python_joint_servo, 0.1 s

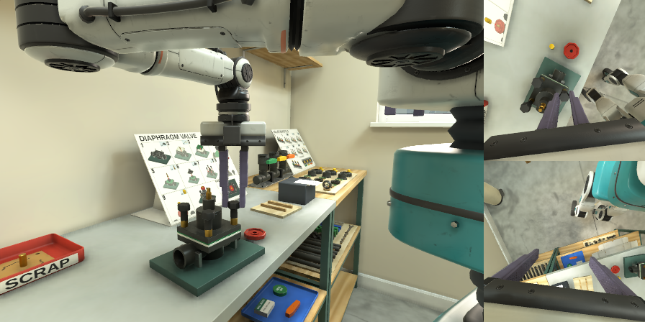R joints 132 65 -97 121 -59 107 -121, 322 -280 1150, 0 0 -100, 0 100 0, 128. L joints 91 50 -91 116 90 -89 -148, 404 199 954, 0 0 -100, -57 -82 0, 24. Torso joints 390. Base. Camera -71 461 1113, 85 -51 -13, -51 -86 0
right.servo_j([2.298, 1.140, -1.695, 2.107, -1.023, 1.868, -2.110])
right.gripper.move(0.128)
left.servo_j([1.587, 0.871, -1.596, 2.029, 1.573, -1.556, -2.584])
left.gripper.move(0.024)
torso.move(0.390)
base.move(0.000, 0.000, 0.000)

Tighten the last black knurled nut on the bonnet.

left.servo_j([1.584, 0.870, -1.592, 2.028, 1.572, -1.559, -2.495])
left.gripper.move(0.039)
